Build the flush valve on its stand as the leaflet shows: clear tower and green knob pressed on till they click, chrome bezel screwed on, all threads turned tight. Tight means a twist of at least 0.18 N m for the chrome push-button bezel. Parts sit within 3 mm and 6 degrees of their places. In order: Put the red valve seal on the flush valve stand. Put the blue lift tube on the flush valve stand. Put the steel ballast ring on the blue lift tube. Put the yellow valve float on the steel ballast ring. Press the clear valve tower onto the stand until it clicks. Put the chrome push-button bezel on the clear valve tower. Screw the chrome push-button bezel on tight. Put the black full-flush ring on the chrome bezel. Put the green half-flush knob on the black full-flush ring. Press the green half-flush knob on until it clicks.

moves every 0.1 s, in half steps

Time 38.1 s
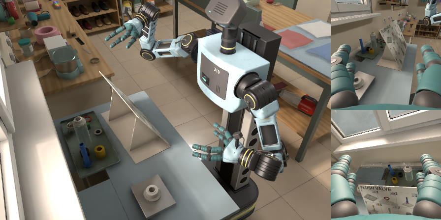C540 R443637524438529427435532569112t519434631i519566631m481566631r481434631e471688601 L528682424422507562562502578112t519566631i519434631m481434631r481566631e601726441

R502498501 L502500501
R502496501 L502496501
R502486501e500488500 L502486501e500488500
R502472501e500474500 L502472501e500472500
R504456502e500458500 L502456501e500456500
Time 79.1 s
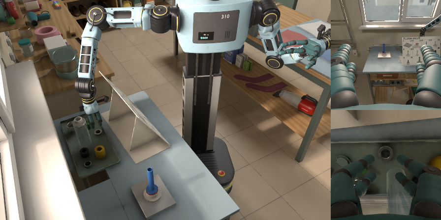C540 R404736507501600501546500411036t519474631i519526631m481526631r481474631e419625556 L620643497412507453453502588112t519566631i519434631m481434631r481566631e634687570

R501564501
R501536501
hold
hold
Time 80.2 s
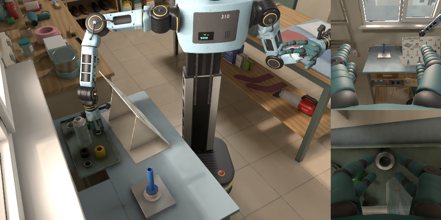C540 R404744506500600500546500411036t519474631i519526631m481526631r481474631e419628549 L620643497412507453453502588112t519566631i519434631m481434631r481566631e634687570

R501500501
hold
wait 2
R500510503
R499524507
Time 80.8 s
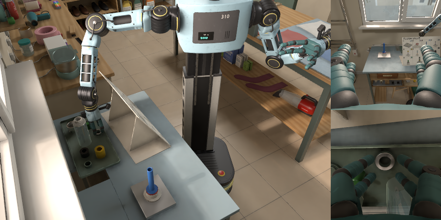C540 R404745506500600500546500411036t519474631i519526631m481526631r481474631e419628549 L620643497412507453453502588112t519566631i519434631m481434631r481566631e634687570

R499532507
R500530506
R501518501
hold
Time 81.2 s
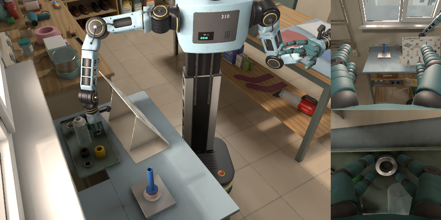C540 R404750507501600501546500411036t519474631i519526631m481526631r481474631e420630545 L619643497412507453453502588112t519566631i519434631m481434631r481566631e634687570

R501502501
hold
hold
hold
Rt500511500i500489500m500494500r500511500
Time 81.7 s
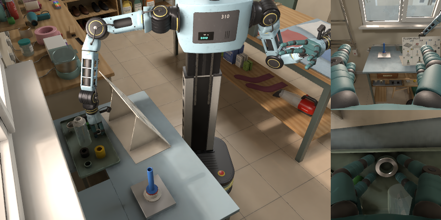C540 R404750507500600501546500411035t519474631i519526631m481525631r481474631e420631545 L620643497412507453453502588112t519566631i519434631m481434631r481566631e634687570

hold
Rt500506500i500495500m500494500r500506500
Rt500499500i500502500m500494500r500504500
Rt500502499i500498499m500498499r500503499
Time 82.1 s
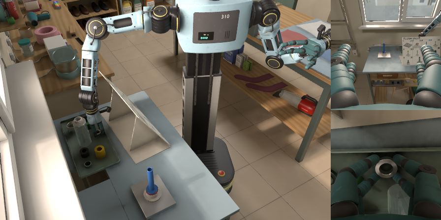C540 R404750507500600500546500411022t519482631i519520631m481520632r481482632e420631545 L620643497412507453453502588112t519566631i519434631m481434631r481566631e634687570

Rt500506498i500492498m500493498r500509497
Rt500508498i500488497m500490497r500512496
Rm500490497
R501494501
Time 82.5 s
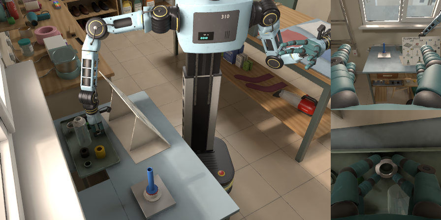C540 R404750507500600500546500411017t519484631i519518631m481518631r481484631e420631545 L619643497412507453453502588112t519566631i519434631m481434631r481566631e634687570

R501486501
R501474501t500506498i500489496m500490496
R501458501r500510496
R501442501
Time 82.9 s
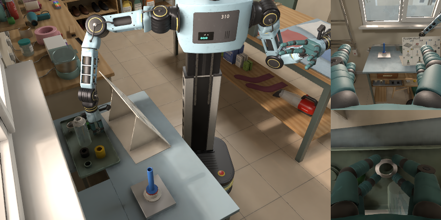C540 R404746507500600500546500411017t519484631i519517631m481518631r481484631e420629548 L619643497412507453453502589112t519566631i519434631m481434631r481566631e634687570

R501424501t500507498i500488496r500512496
R501418501t499508497i500487495m500489496r500513495
R501418501m500488496
R501436501i500486495
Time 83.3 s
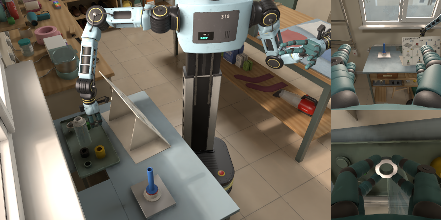C540 R404733507500600500546500411016t519485631i519517631m481518631r481484631e420624557 L619643497412507453453502589112t519566631i519434631m481434631r481566631e634687570

Rr500513495
hold
R501494501
hold
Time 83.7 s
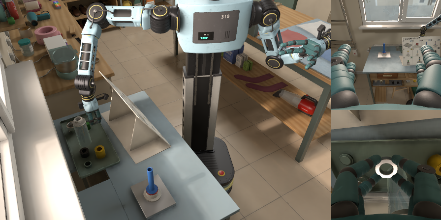C540 R404730507500600500546500411016t519485631i519517631m481518631r481484631e420622560 L619643497412507453453502588112t519566631i519434631m481434631r481566631e634687570

hold
R501480501500498500500
R501462501500494500500
R499440493500482500500
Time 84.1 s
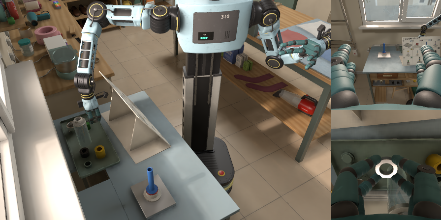C540 R404727507500600500547500412016t519485631i519517631m481518631r481484631e420622561 L619643497412507453453502589112t519566631i519434631m481434631r481566631e634687570

R494426483500470500500
R490410465500458500500
R490398448500448500500
R499388432500440500500
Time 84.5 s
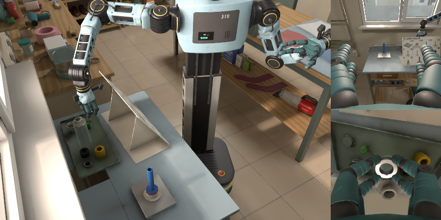C540 R402712501500600500567500425016t519485631i519517631m481518631r481484631e421619565 L619643497412507453453502588112t519566631i519434631m481434631r481566631e634687570

R513384421500436500500
R532386416500434500500
R549392413500434500500
R564400415500434500500
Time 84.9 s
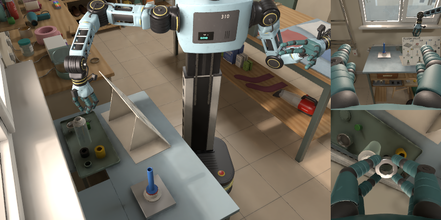C540 R407695488500600500589500454016t519485631i519517631m481518631r481484631e420619561 L619643497412507453453502588112t519566631i519434631m481434631r481566631e634687570

R578408414500432500500
R591420416501432499500
R603430418501432499500
R612442420499434499500
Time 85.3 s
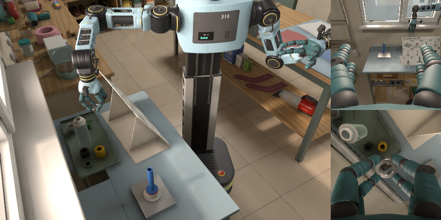C540 R422682475500600501600500490016t519485631i519517631m481518631r481484631e419621552 L619643497412507453453502588112t519566631i519434631m481434631r481566631e634687570

R618450423499434499500
R624462428499434499500
R628472432500434500500
R631484435500434500500e520518405
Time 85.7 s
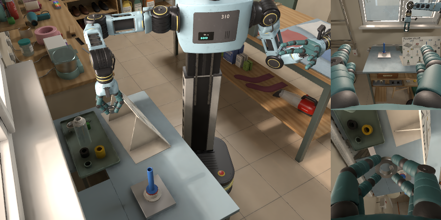C540 R441676463499600501596500527016t519485631i519517631m481518631r481484631e421625538 L620643497412507453453502588112t519566631i519434631m481434631r481566631e634687570

R632494439499434499500e527514401
R634508444499434499500
R635520448499434499500
R634534455499434499500
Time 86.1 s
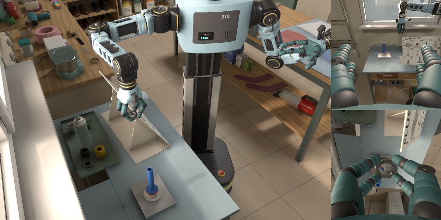C540 R463677453499600501580500560016t519485631i519517631m481518631r481484631e426628522 L620643497412507453453502588112t519566631i519434631m481434631r481566631e634687571

R633548459499434499500
R624564468499434499500
R619578473499434499500
R607594482499434499500
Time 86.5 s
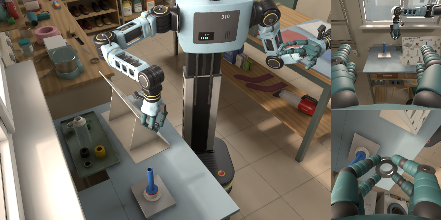C540 R484688448499600501552500585016t519485631i519517631m481518631r481484631e435633509 L620643497412507453453502588112t519566631i519434631m481434631r481566631e634687571

R595608489499434499500
R578620501499434499500
R562628508499434499500
R545630514499438499500e534542483
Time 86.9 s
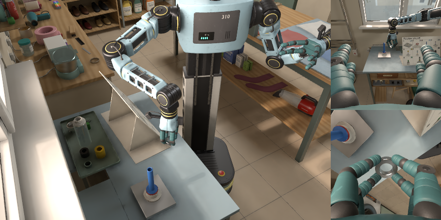C540 R497707447499600501517499598016t519485631i519517631m481518631r481484631e443640502 L620643497412507453453501588112t519566631i519434631m481434631r481566631e634687571

R531630517499440499500
R514632514499440499500
R504634510499440499500
R499634507499448499500
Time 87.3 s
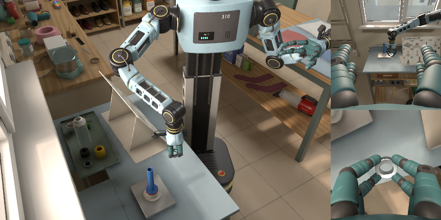C540 R500728449500600501483499599016t519485631i519517631m481518631r481484631e449647500 L620643497412507453453502588112t519566631i519434631m481434631r481566631e634687571

R496628504497458500500
R496608504497474500500
R494584503
R494558503
